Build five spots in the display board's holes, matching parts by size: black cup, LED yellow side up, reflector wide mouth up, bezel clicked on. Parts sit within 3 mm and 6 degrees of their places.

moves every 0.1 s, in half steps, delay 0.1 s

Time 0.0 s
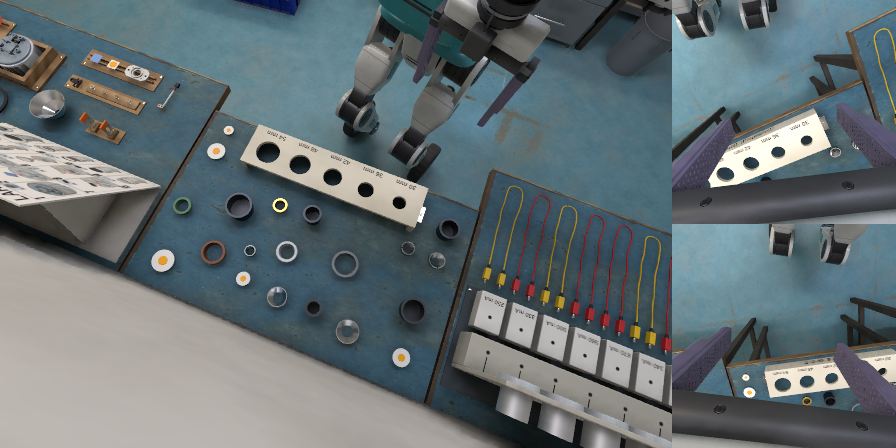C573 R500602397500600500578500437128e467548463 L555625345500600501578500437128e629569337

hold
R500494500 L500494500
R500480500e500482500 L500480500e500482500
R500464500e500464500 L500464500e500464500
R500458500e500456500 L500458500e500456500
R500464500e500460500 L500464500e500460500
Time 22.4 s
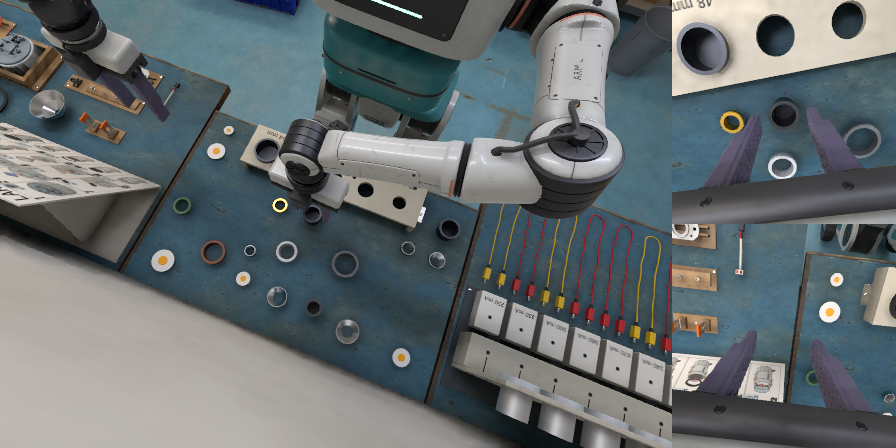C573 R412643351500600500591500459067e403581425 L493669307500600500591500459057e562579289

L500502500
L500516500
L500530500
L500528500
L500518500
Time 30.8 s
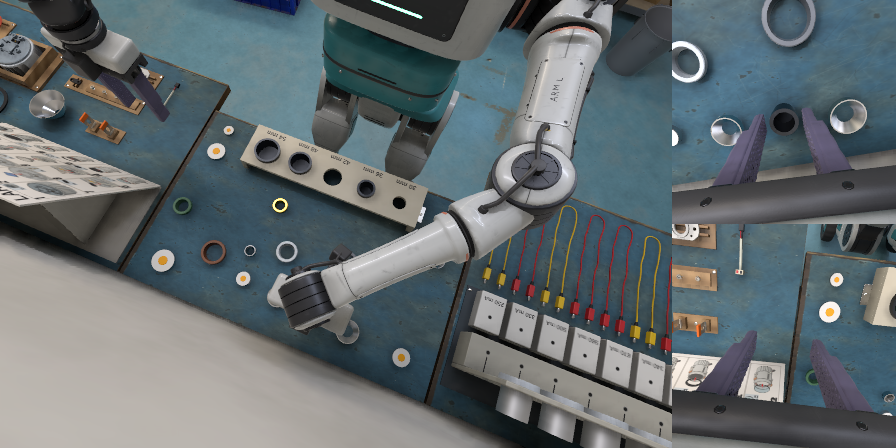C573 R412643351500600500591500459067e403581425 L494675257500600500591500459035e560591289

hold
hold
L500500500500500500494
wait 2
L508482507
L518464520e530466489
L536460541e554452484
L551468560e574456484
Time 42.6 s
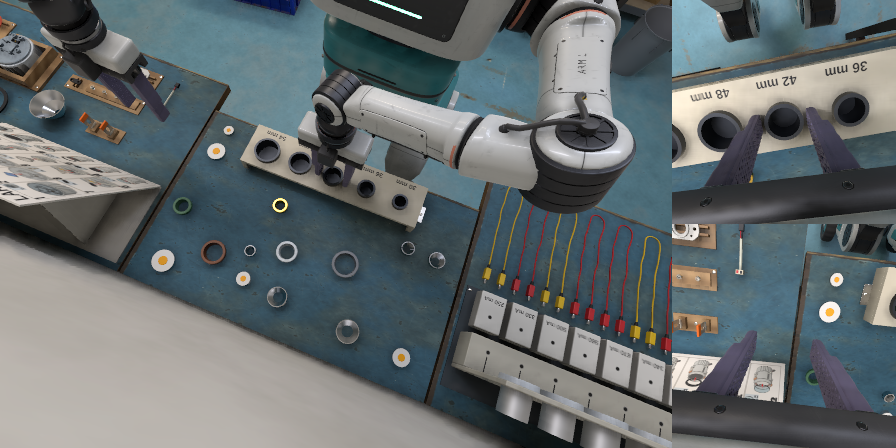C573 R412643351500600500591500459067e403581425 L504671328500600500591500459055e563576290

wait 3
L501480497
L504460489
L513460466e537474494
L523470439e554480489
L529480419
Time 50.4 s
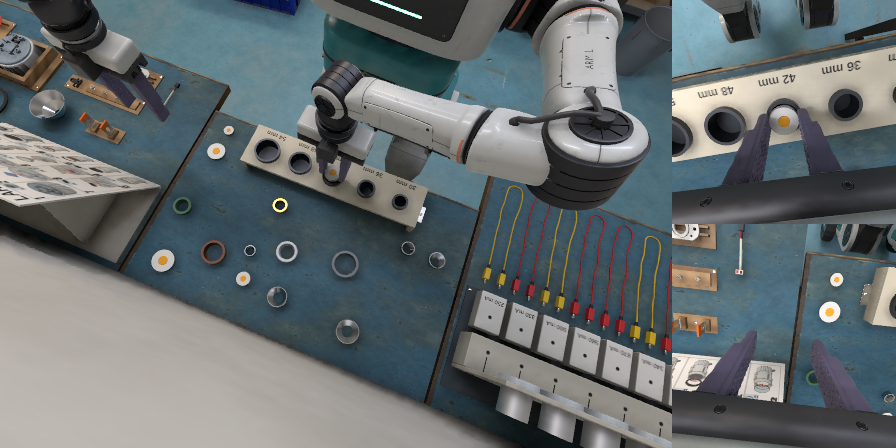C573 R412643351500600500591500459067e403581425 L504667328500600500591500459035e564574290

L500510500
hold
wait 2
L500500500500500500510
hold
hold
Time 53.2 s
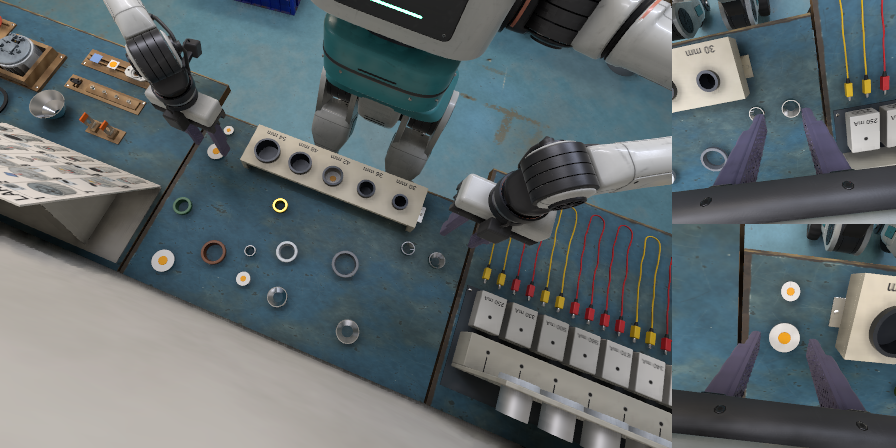C573 R435673348500600500591500459058e402582411 L565648287498600501591502459045e637576302

L586480439e541516538
L581482441e533512533
L568486452
L550490464
L526494480
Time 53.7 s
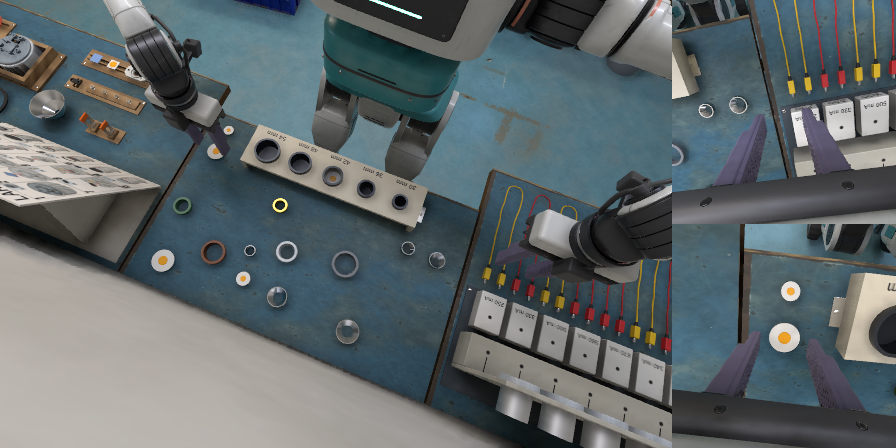C573 R435673347500600500591500459058e402583411 L586644273499600500591501458045e649582313

hold
hold
hold
R502520499
R502538499e498520490
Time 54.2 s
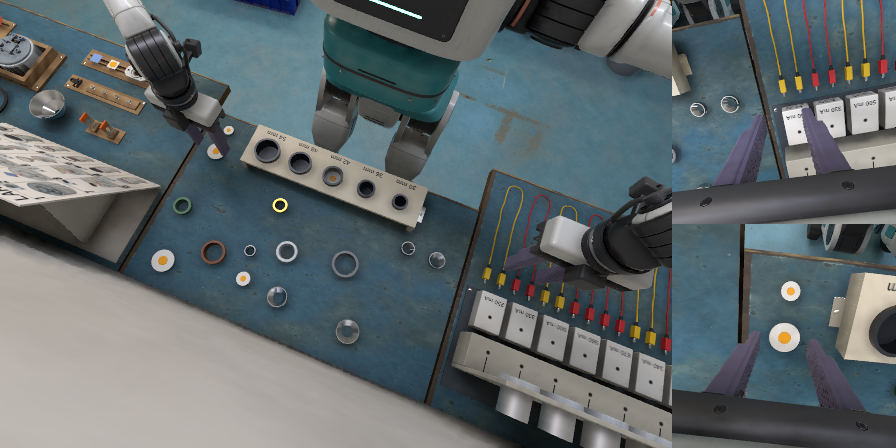C573 R435673347500600500591500459058e402583411 L588644271500600500591500458045e649582314

R500536500e498524495
R498522501
R500510500
hold
hold
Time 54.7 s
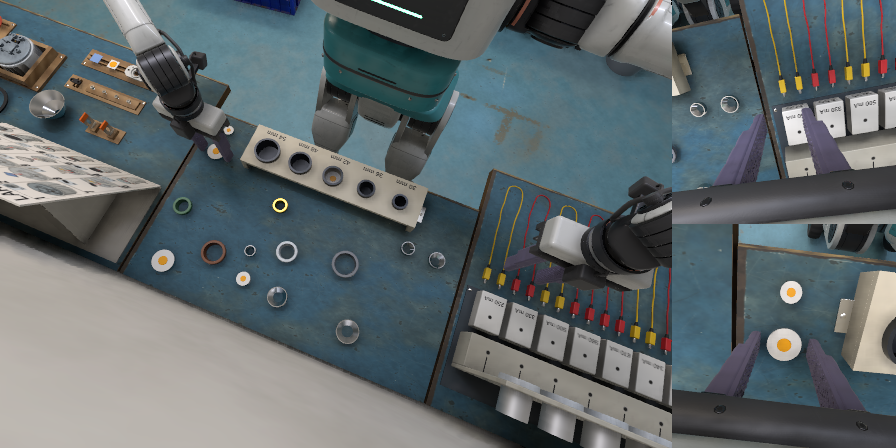C573 R435680347500600500591500459058e401586409 L587644271500600500591500458045e649582313

R500500500500500500478
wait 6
R500500500500500500494
hold
hold
R501476502
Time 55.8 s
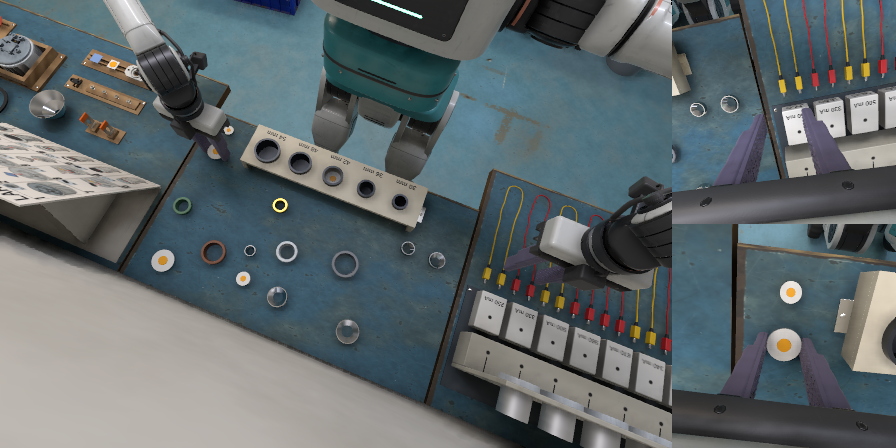C573 R435680347500600500591500459041e401586409 L587644271500600500591500459045e649582313

R506454499
R526440495
R548440489
R567450483
R583462480500500500500e512466429
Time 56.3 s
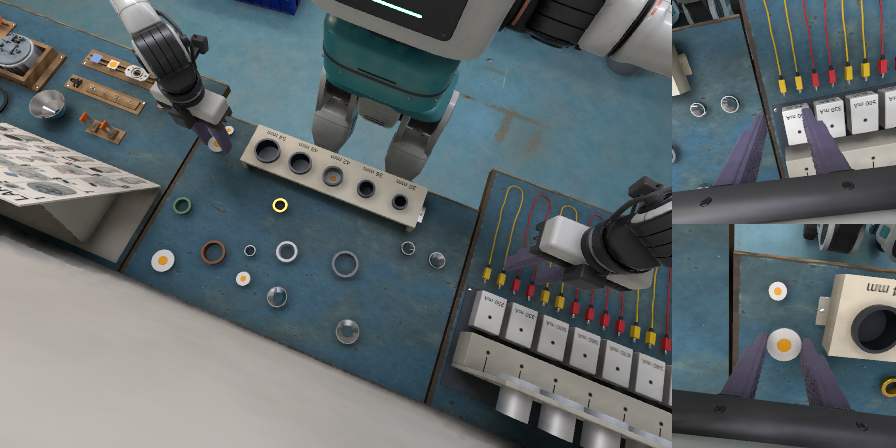C573 R440668346500600500591500459041e402583408 L587644271500600500591500459045e649582313

R591474478e517464417
R593484478
R593494478
R594500479
R592504480
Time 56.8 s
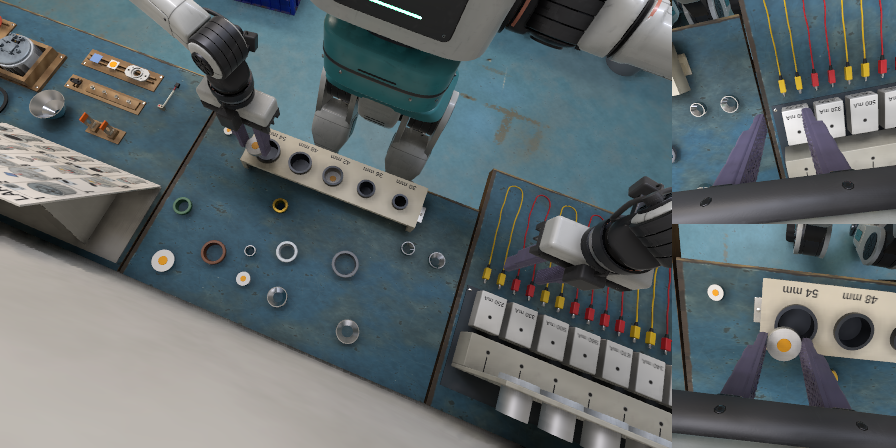C573 R464662340499600500591501459041e408575385 L587644271500600500591500459045e649582313

R588508480e549492414
R567512483
R546516490 L500500500
R522512495
R505506498
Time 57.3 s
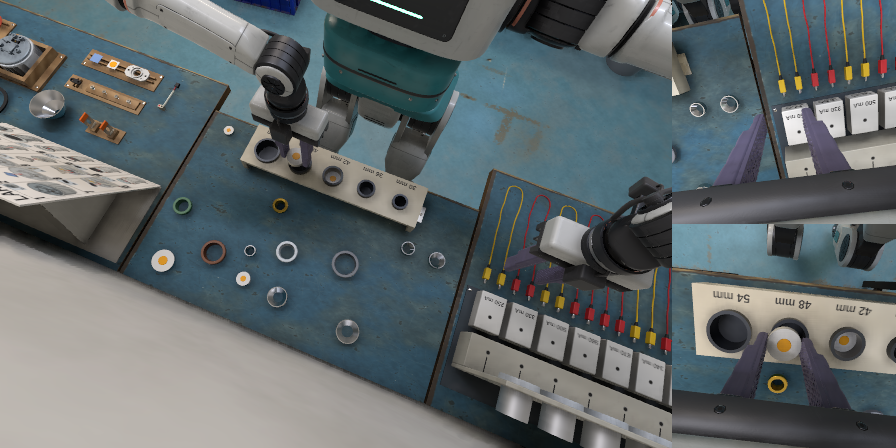C573 R485665336499600500591501459041e419574364 L588644271500600500591500458045e649582313

R500502500
hold
hold
R500504500
R498510501
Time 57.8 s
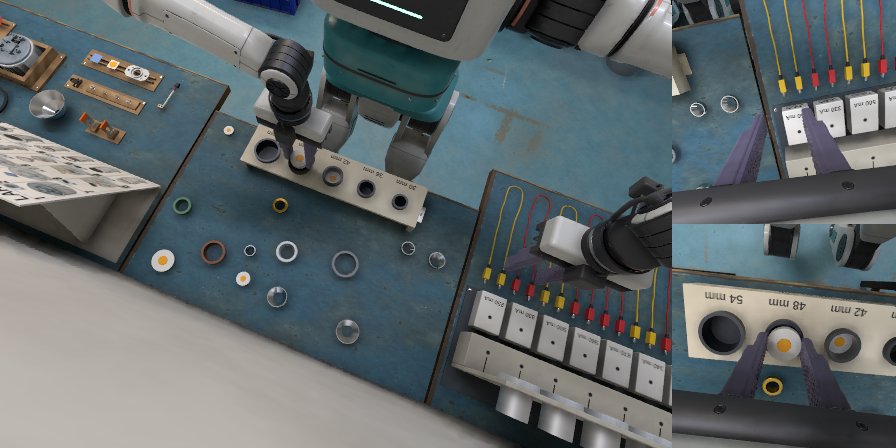C573 R486665336500600500591500459041e420575364 L587644271500600500591500458045e649582313

R498514501
R500514500
hold
R500502500
hold
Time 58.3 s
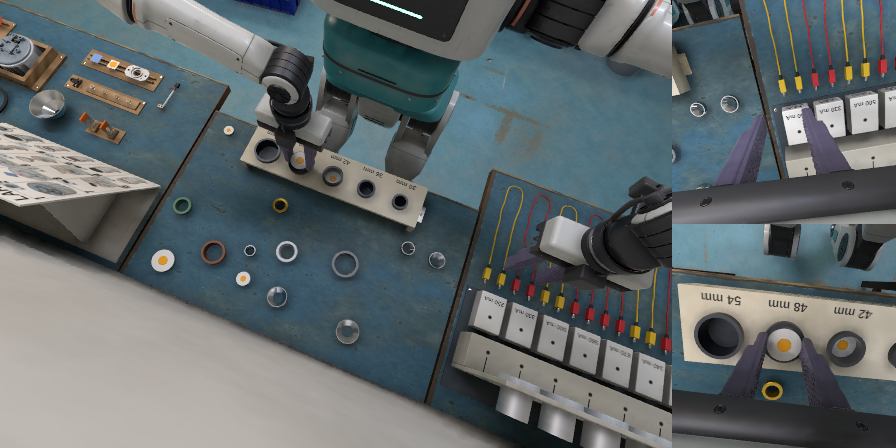C573 R485668336500600500591500459041e420577363 L587644271500600500591500459045e649582313

hold
R500500500500500500510
hold
hold
hold
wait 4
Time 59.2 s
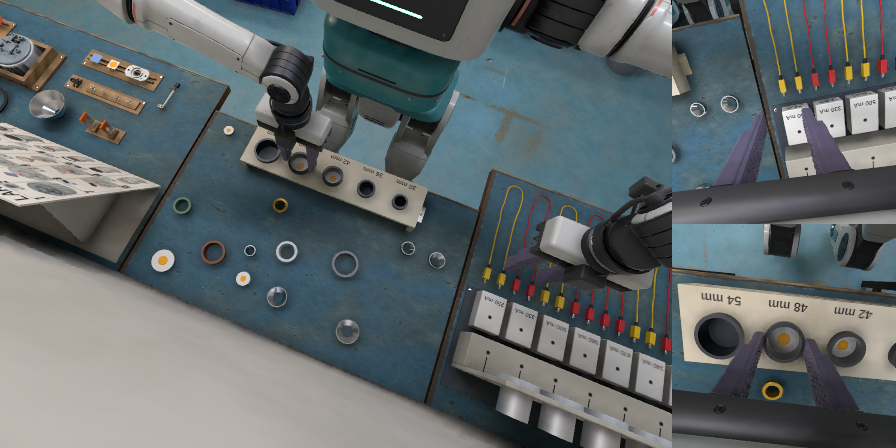C573 R485668336500600500591500459051e420577363 L587644271500600500591500459045e649582313

R496484495
R489470490
R468474477500502500500
R448488462
R431496450500506500500
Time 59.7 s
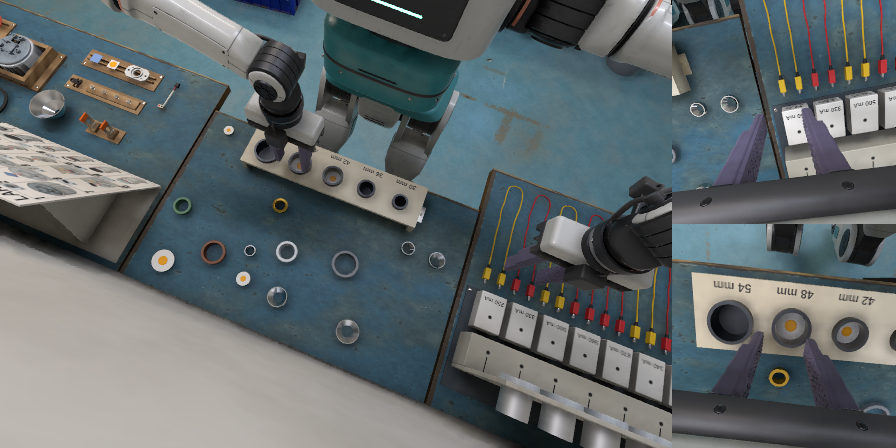C573 R481664332500600500591500458051e418575366 L588644271500600500591500459045e649582313

R423502442500508500503e483504525
R420504440500508500500
R420504440501510502506
R418508440499510503500
R421510441498508501503
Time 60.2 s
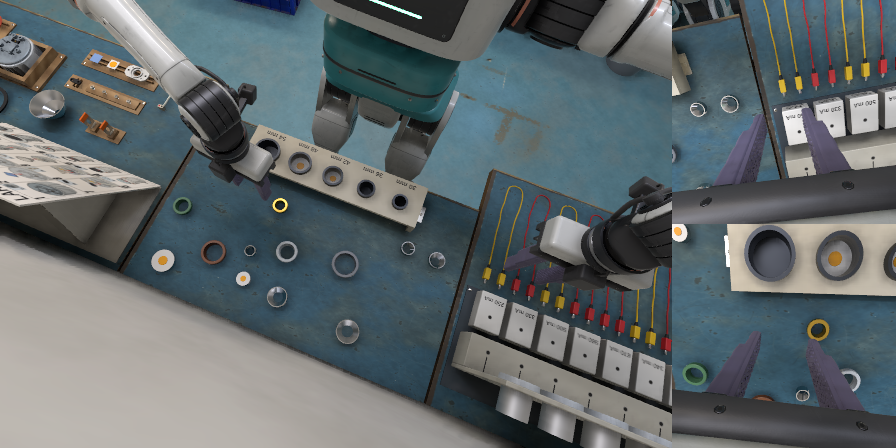C573 R459664316500600501587500451057e413577372 L587644271500600500591500459045e649582313

R421508441498508501500
R420508440498510501503
R420510440499510503500e511510480
R420512440499508503500e514512474
R422514439498508501500e517518470
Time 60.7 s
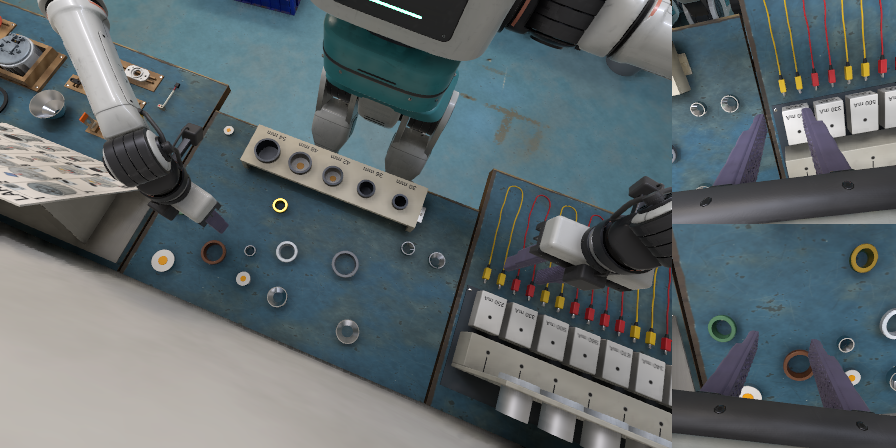C573 R437667300500600501583500444063e414581370 L587643271500600500591500459045e649582313

R423514441498510501500e522522466
R423516442498510501500e529522458
R429516444499508503500e537528455
R442516454
R461518467
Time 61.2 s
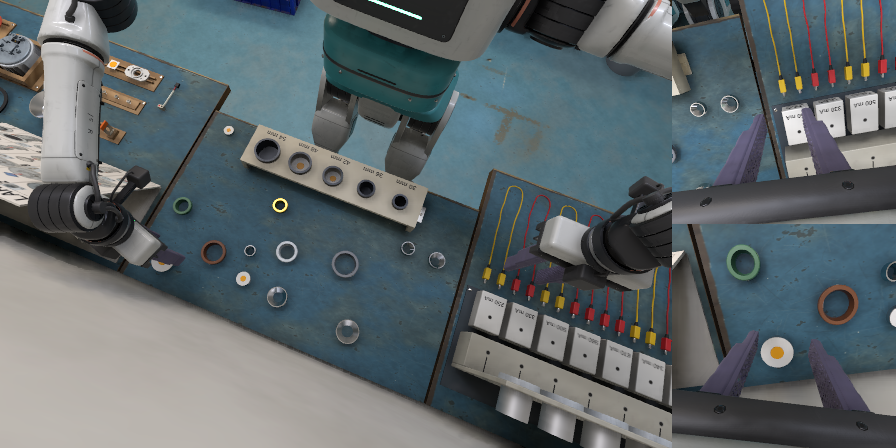C573 R417671285501600501578500438063e421588359 L587644271500600500591500459045e649582313

R481512482
hold
R499498498
hold
R500504500
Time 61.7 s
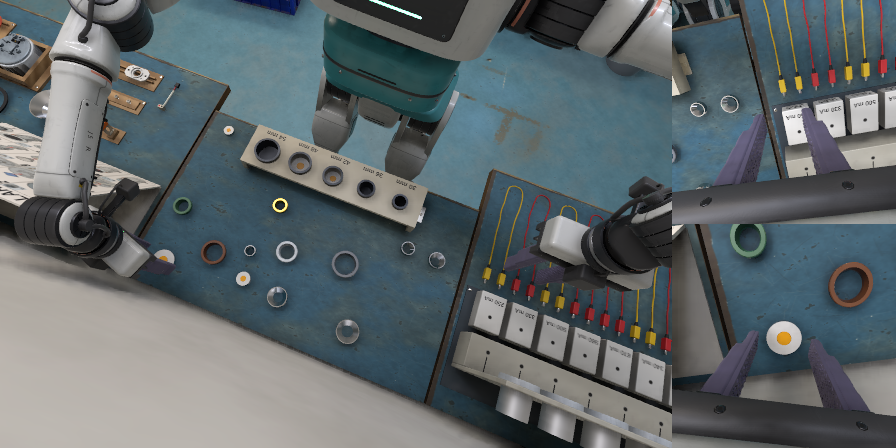C573 R413673282500600500578500438063e426592354 L587644271500600500591500459045e649582313

R499520498
R499536498
R501534497
R500522500
R500510500
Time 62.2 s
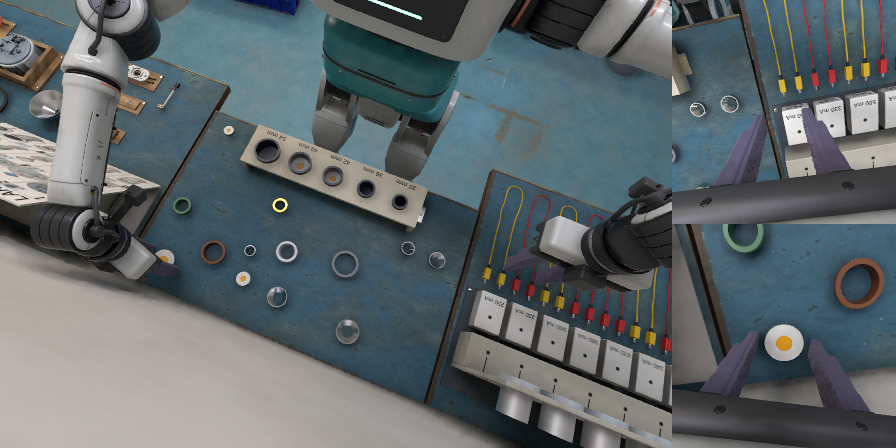C573 R413679281500600500578500438063e427595353 L587644271500600500591500459045e649582313

hold
hold
R500500500500500500479
hold
hold
hold
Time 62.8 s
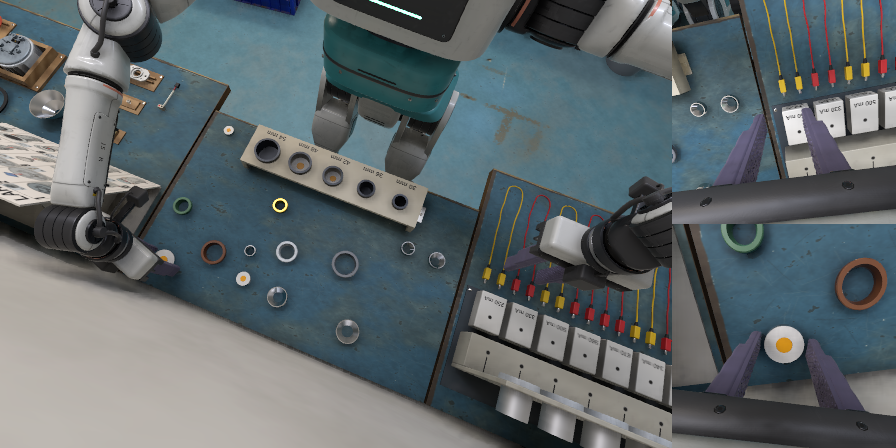C573 R413680282500600500578500438048e427596353 L587644271500600500591500459045e649582313

hold
hold
R500500500500500500494
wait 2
R504482505
R512464512
R527462531
R544468553
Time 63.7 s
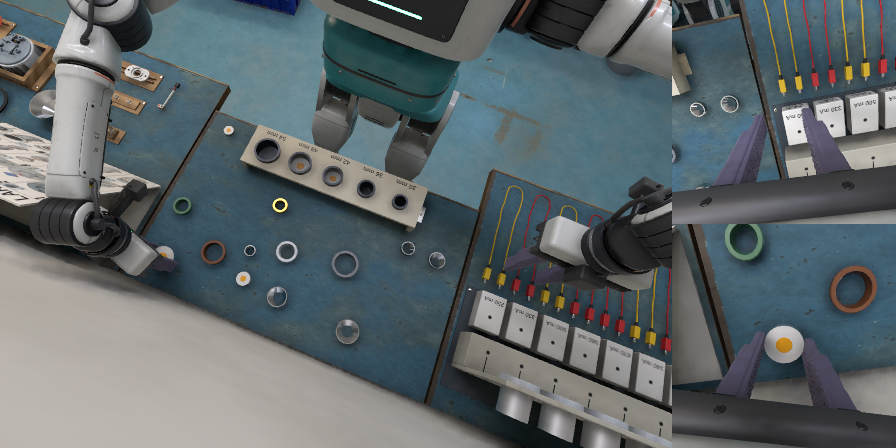C573 R415675283499600500578501438047e425593355 L587644271500600500591500459045e649582313

R557472567
R564476574
R568478577e467468554
R569480579e474472549
R569482579e480474544
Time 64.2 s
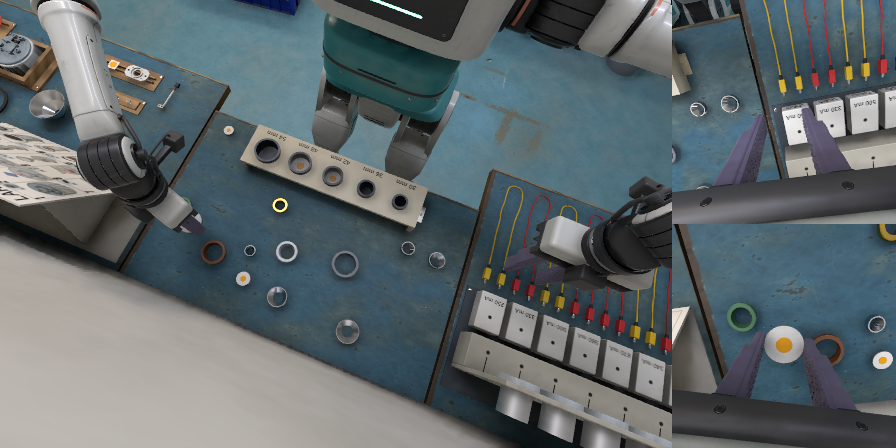C573 R431668302499600499578500438047e413583371 L587643271500600500591500459045e649582313

R568486577
R568486577
R569488579
R569488579
R568490577
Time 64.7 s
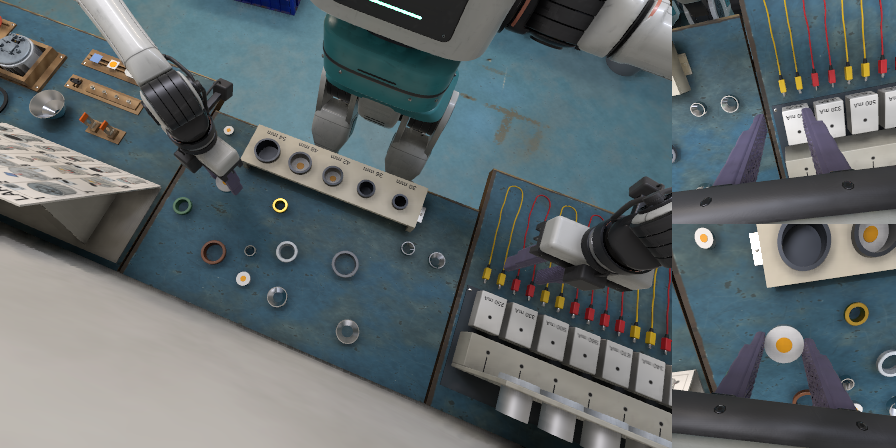C573 R450664324499600500578500438047e408578382 L587644271500600500591500459045e649582313

R567494575e495490513
R563500572e498490505
R550506557e501496497
R535512539e501502493
R518510520e500504496
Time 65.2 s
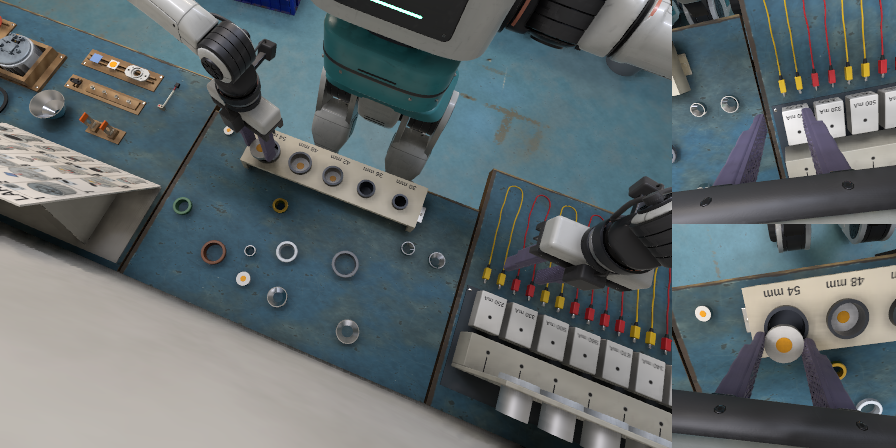C573 R465664342499600500578500438047e407576385 L587644271500600500591500458045e649582313

R505506506e499504498
hold
hold
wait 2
R500506500
R501510497
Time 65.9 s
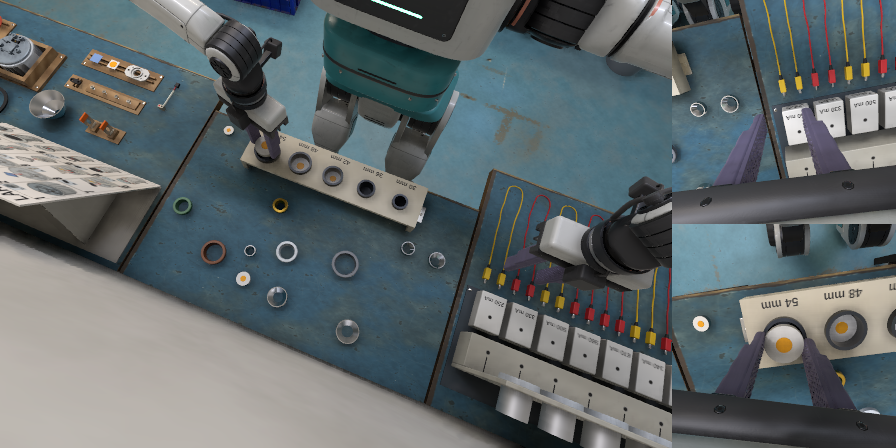C573 R467665343500600500578500438047e407577384 L587644271500600500591500458045e649582313

R502514499
R500514500
hold
R500502500
hold
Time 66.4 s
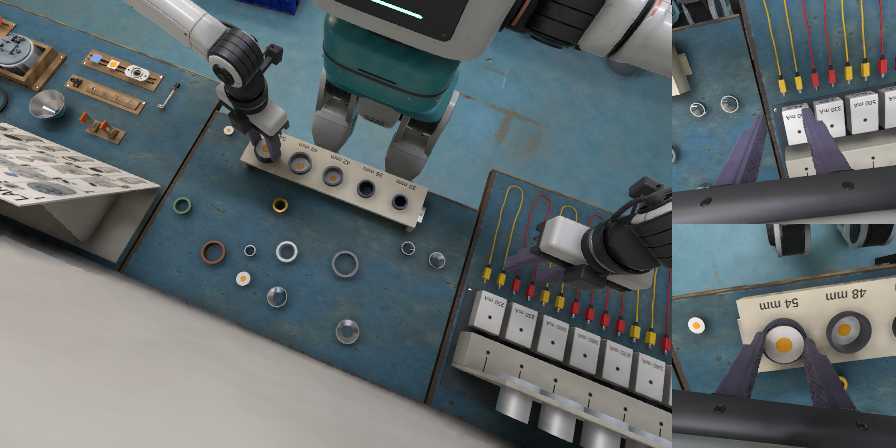C573 R467668343500600501578501438047e408578383 L587644271500600500591500459045e649582313

hold
R500500500500500500510
hold
hold
hold
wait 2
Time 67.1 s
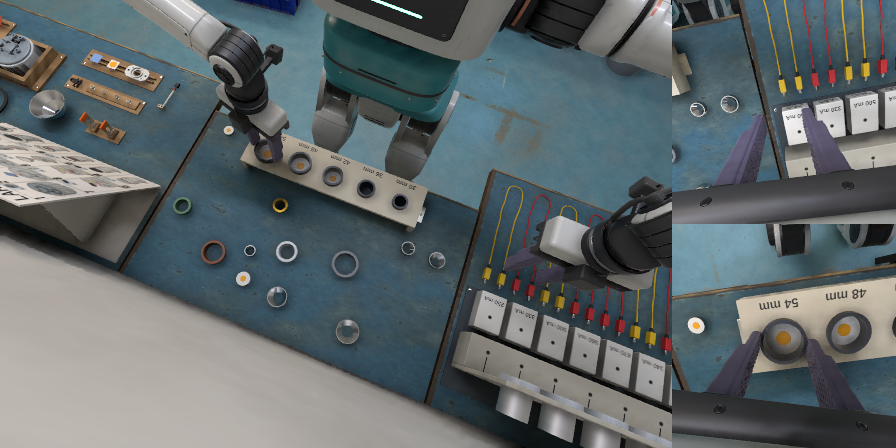C573 R467668343500600500578500438057e408578383 L587644271500600500591500459045e649582313

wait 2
R496480502
R492462506500498500497
R475468518500492500500
R456486533500486500500
R436506547500484500500e475516599
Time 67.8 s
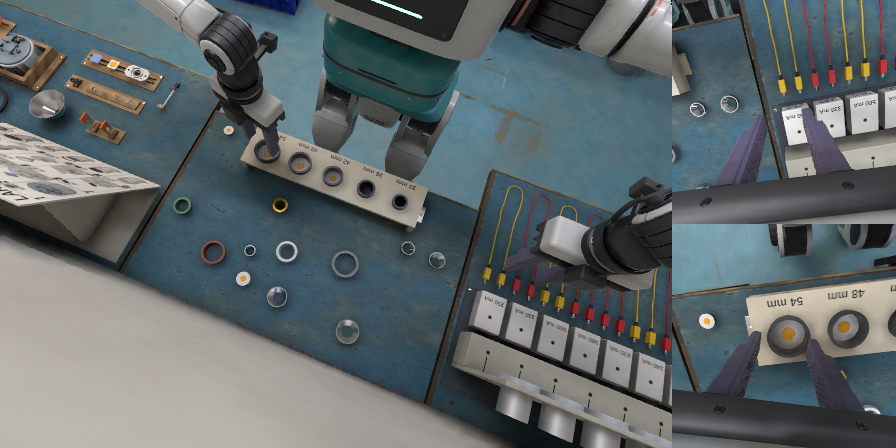C573 R464663345500600500580500440057e406577389 L588644271500600500591500459045e649582313

R425520554500480500500e480526612
R425532554501480502486
R430538549501480502500
R447538537501486502500
R465530525501492502500
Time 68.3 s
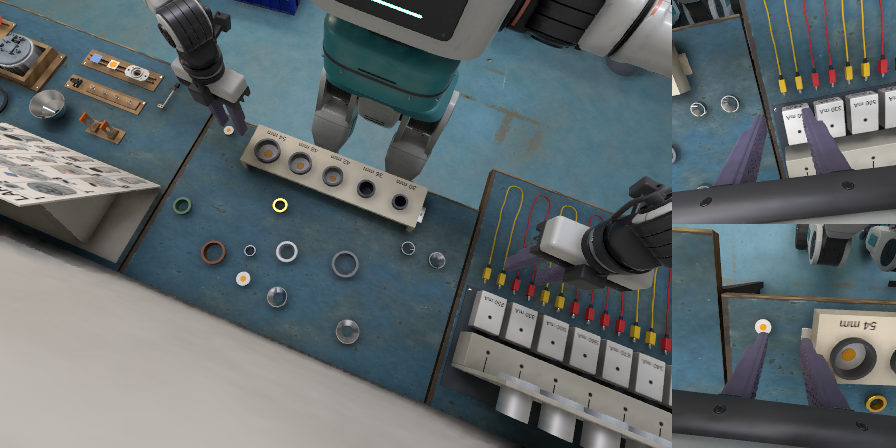C573 R446669358501600500589499455040e402585418 L587644271500600500591500459045e649582313

R482518513
hold
hold
hold
R502520499
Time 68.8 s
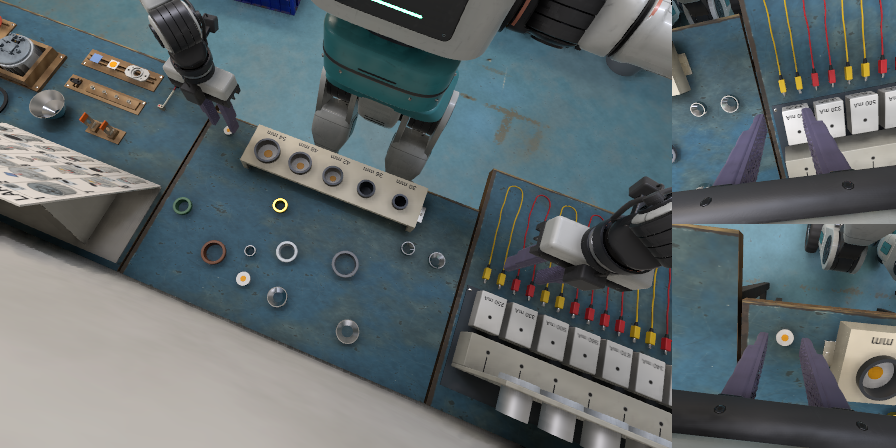C573 R441673362500600500591500459040e402588424 L587644271500600500591500459045e649582313

R502538499
R502534499
R500520500
R500510500
hold
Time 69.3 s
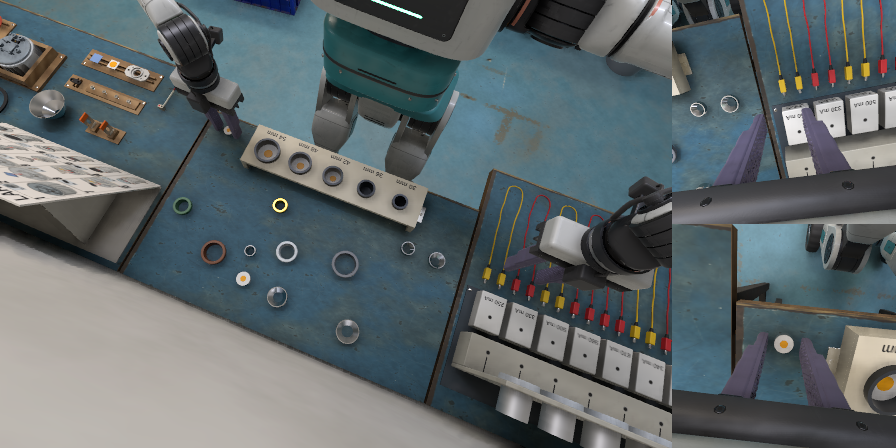C573 R441679362500600500591500458040e402589422 L587644271500600500591500458045e649582313

hold
R500500500500500500478
hold
hold
hold
hold
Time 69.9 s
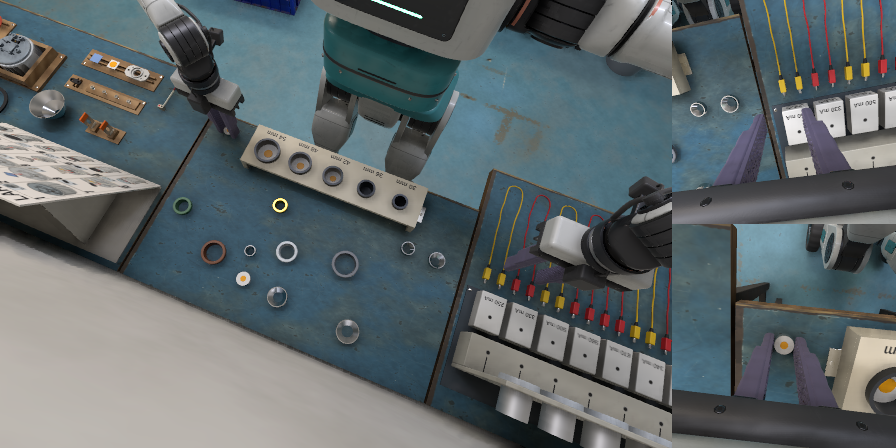C573 R441680362500600500591500458023e402589421 L587644271500600500591500459045e649582313

hold
R500500500500500500494
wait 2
R502476499
R509452496
R529442487
R550444475
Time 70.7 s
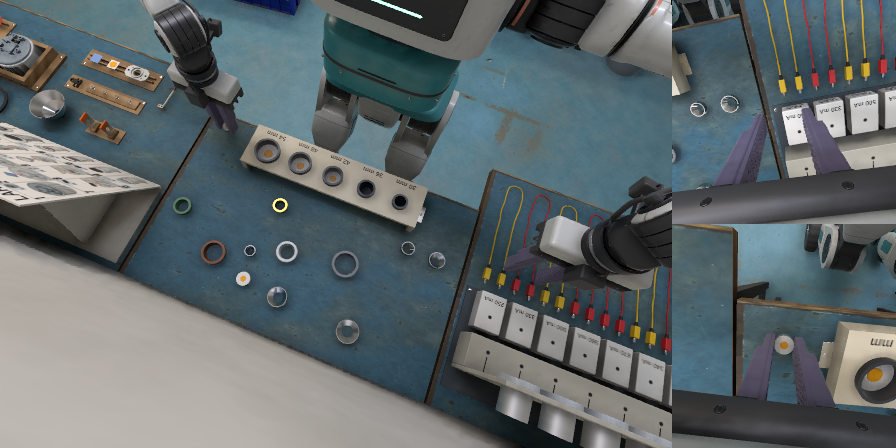C573 R443673361500600500591500458023e402588422 L587643271500600500591500458045e649582313

R568452467
R581464461
R588474458
R590482457
R589486455
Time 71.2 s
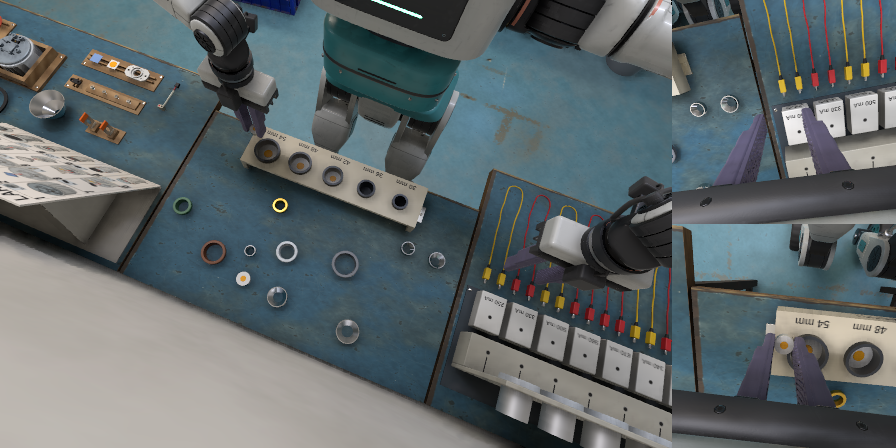C573 R463662351499600500591501459023e403580397 L587644271500600500591500459045e649582313

R591490454e548478388
R591492454e556478396
R589494455
R592498456
R592500456 L500500500
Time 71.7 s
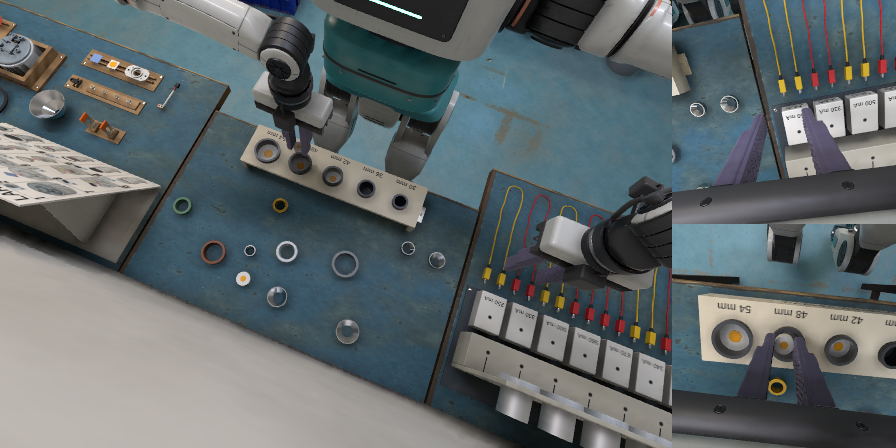C573 R488660339499600501591501458023e418574366 L587643271500600500591500459045e649582313

R589500455
R589502455e577500437
R589502455
R589504455
R589506455
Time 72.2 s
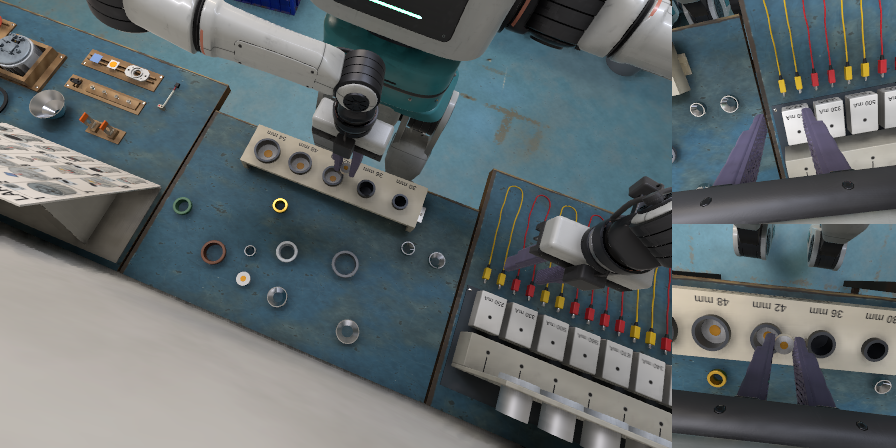C573 R513661327499600501591501458023e440575346 L588643271500600500591500459045e649582313

R589508455
R588510456
R582512458
R564514467
R544514476
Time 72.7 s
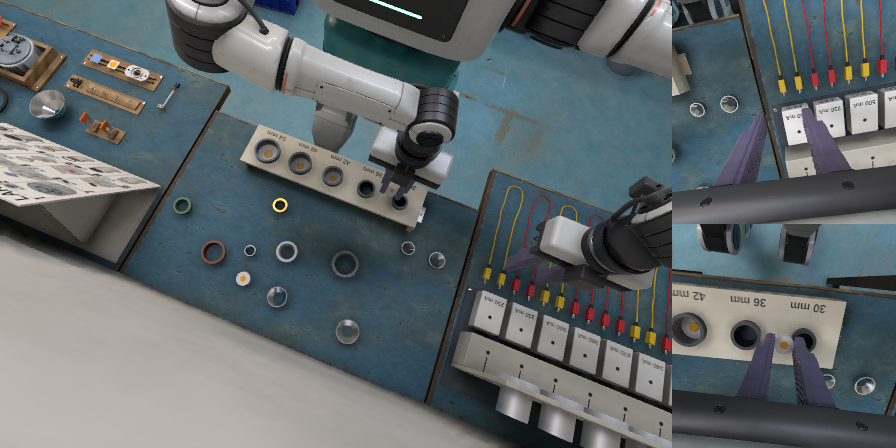C573 R537663316499600501591501458023e465580336 L588644271500600500591500459045e649582313

R520512486
R505506496
hold
hold
hold
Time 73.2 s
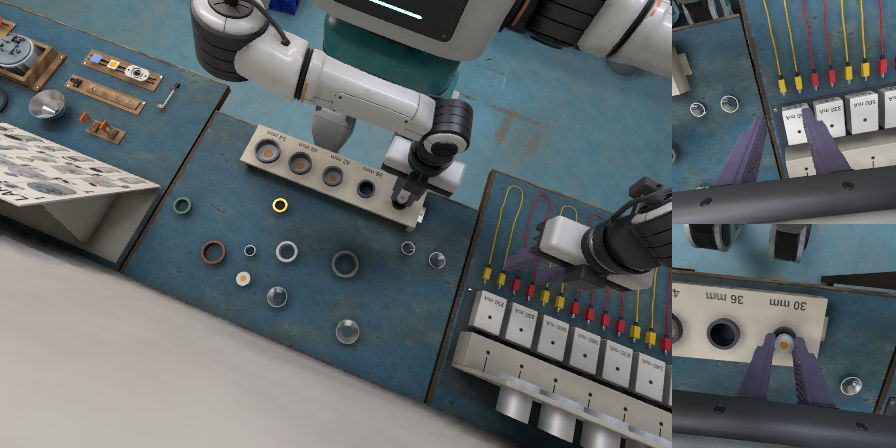C573 R541665313500600500591500458023e471582334 L587643271500600500591500458045e649582313

R499506498
R499510498
R499514498
R500514500
R500510500
hold
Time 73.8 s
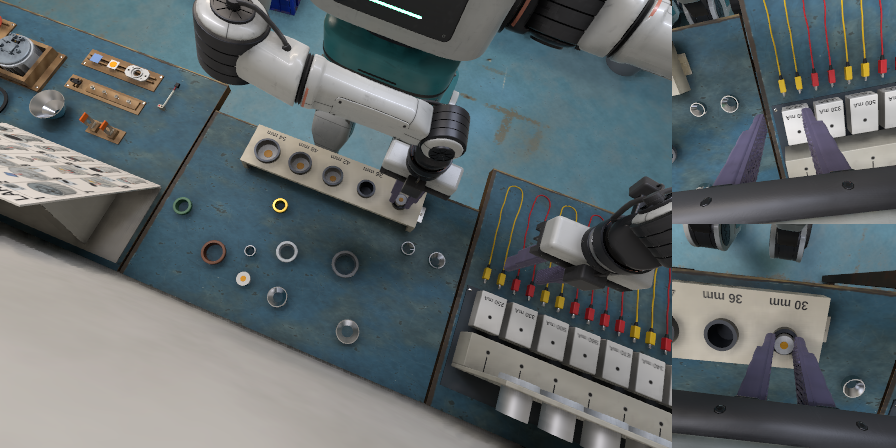C573 R541668313500600500591500458023e471583334 L587644271500600500591500459045e649582313

hold
hold
R500500500500500500510
R500500500500500500509
hold
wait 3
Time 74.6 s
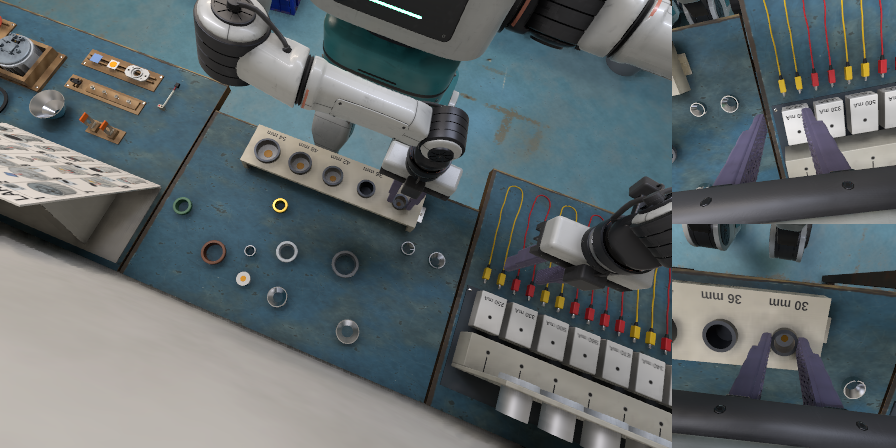C573 R541668313500600500591500458032e471584334 L587644271500600500591500459045e649582313

hold
hold
R495484498
R486470493
R463474482
R436486470
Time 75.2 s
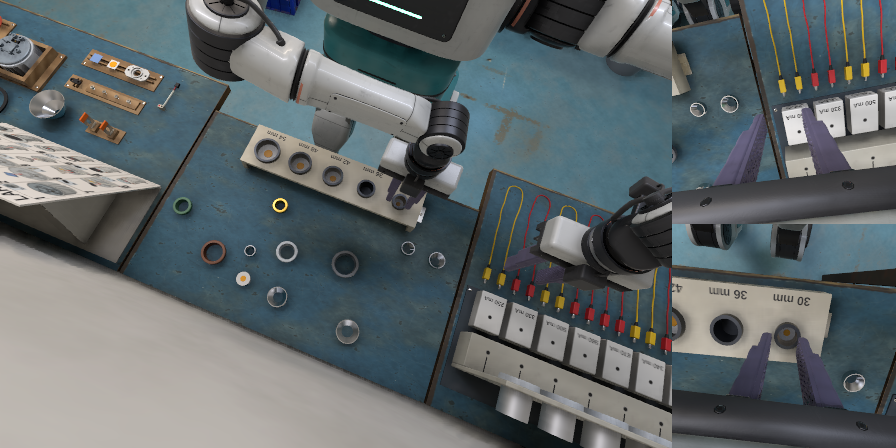C573 R538664312500600500591500459032e469582334 L588643271500600500591500459045e649582313

R419496462
R410500457500500500504
R407504454e442498517
R407506454500500500507
R408506456
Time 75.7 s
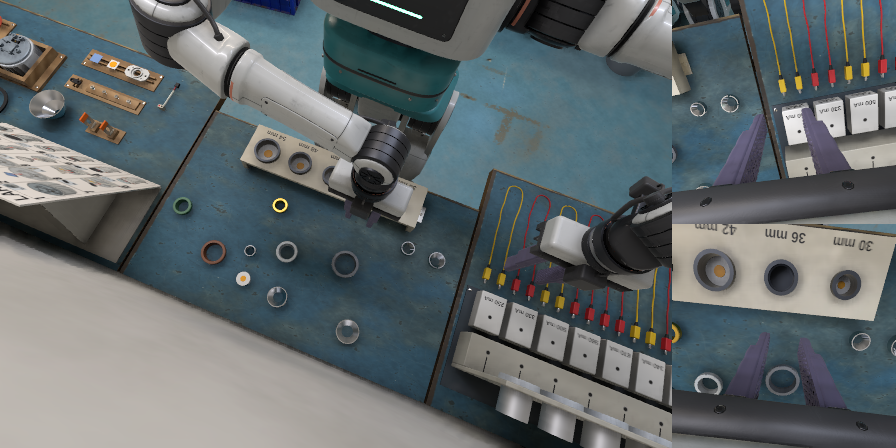C573 R515664301500600500591500459039e454581338 L587643271500600500591500458045e649582313

R408508456501500502503
R407510454
R408512456500500500503
R408512456
R407510454
